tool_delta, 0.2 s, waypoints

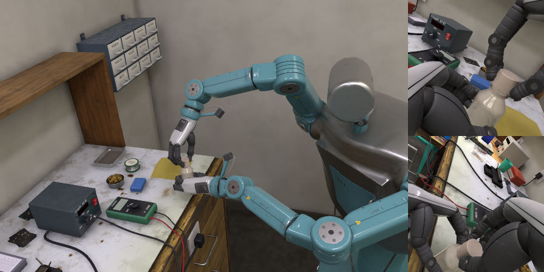R -120 654 1004, 0 100 0, -70 0 -72, 17, tips 15 30 124, 22 63 125, 3 60 125. L -120 716 1001, -32 34 89, 94 -1 34, 34, tips 16 -20 124, 21 -69 125, 4 -70 125. Camera 772, -4 49 87, 100 9 0

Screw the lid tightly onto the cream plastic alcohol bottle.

R499501501500500499485t502515495i499490497m501496498 L498501501500500500485t501468490i499521493m500511497
